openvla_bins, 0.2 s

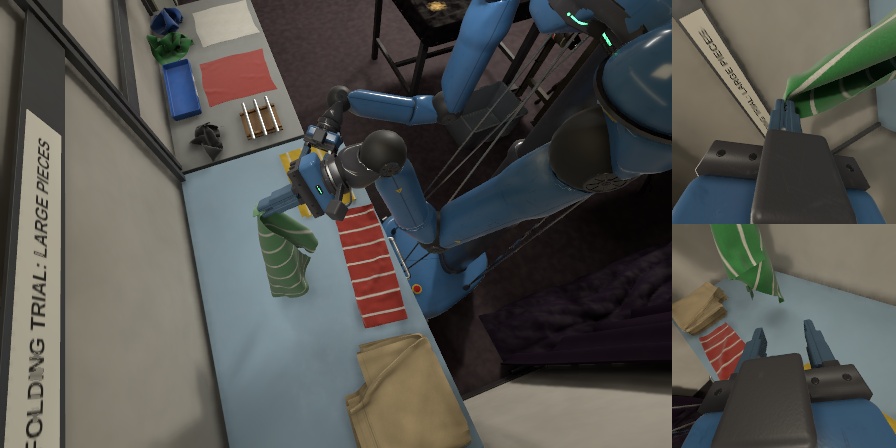R -75 -152 916, -38 92 1, -90 -38 21, 55. L -123 -30 567, -90 37 24, 44 75 50, 2. Base. Camera 1826, -4 -41 -91

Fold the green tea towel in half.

128 128 128 128 128 128 149 128 128 128 128 128 128 5 128 128 128
